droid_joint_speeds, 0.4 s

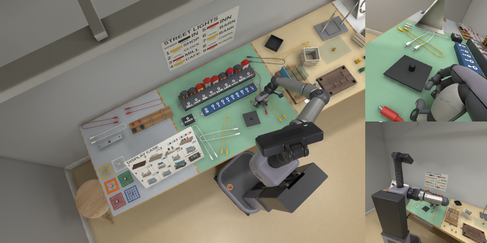R joints 29 83 116 89 -43 -66 -70, 312 -302 38, -45 27 -85, 51 86 1, 11, tips 14 23 91, 15 56 92, 5 36 63, -8 34 56. Torso joints 825. Base. Camera 142 323 1687, 26 -11 -96, -66 -74 -9

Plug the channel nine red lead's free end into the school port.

[0.01, -0.04, -0.05, -0.21, 0.06, -0.18, -0.10, 0.87, 0.000, 0.000, 0.000, 0.000, 0.000, 0.000, 0.000, 0.000, 0.000, 0.000, 0.000, 0.000, 0.000, 0.000, 0.000, 0.000]
